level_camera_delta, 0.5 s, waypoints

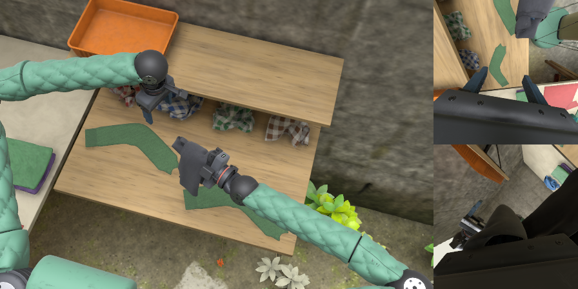R -79 1314 670, -80 -4 60, -37 82 -43, 5. L -162 1247 766, 0 100 0, -60 0 -80, 75. Base. Camera 1705, 0 89 46, 100 -1 0

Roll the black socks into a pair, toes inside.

R508515510463508526495 L500500500500500500500
